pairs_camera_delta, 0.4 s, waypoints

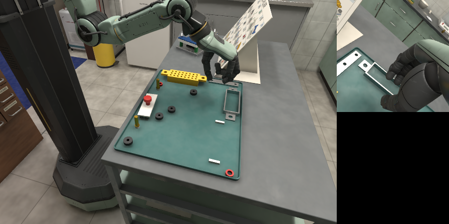R 170 -123 706, 3 74 67, 99 8 -14, 32, tips 20 31 149, 31 81 150, 8 82 150, -13 49 80. Camera 1370, 1 -74 -68

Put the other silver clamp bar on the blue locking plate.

position x=+59 y=+21 z=-10 rotation rx=-0.2 ry=+4.3 rz=+4.4 grip=+1 thumb thumb_x=+0 thumb_y=+0 thumb_z=+0 index index_x=+0 index_y=-1 index_z=+0 middle middle_x=+0 middle_y=+0 middle_z=+0 ring ring_x=+0 ring_y=+0 ring_z=+0
